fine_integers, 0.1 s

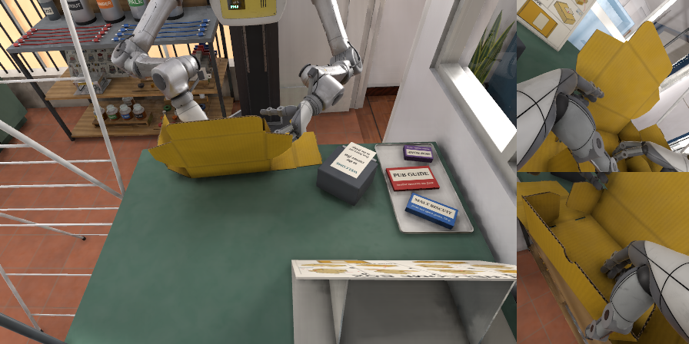R 669 -114 26, -22 8 -97, 85 51 -15, 86, tips 10 -1 134, 25 102 136, 7 99 134, -11 98 131. L 720 64 117, 8 -99 -14, -99 -9 10, 104, tips 7 21 129, 25 -111 135, 6 -113 135, -12 -112 133. Base. Camera 1401 107 690, -66 -7 -75, -3 100 -7
66903,-11356,2605,-14500,-25258,558,8557,1017,-99,13363,2461,10242,13586,703,9914,13361,-1096,9791,13066,72015,6436,11666,14203,-11922,11249,10370,737,2095,12884,2452,-11061,13543,643,-11272,13530,-1193,-11166,13270,0,0,0

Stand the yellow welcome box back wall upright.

66608,-11525,1485,-14336,-24916,998,8583,1022,-69,13467,2455,10236,13588,603,9958,13473,-1096,9770,13133,70207,6218,11175,14178,-11865,11175,10352,777,2106,12886,2461,-11214,13470,639,-11230,13557,-1089,-11311,13259,-4,-3,-1
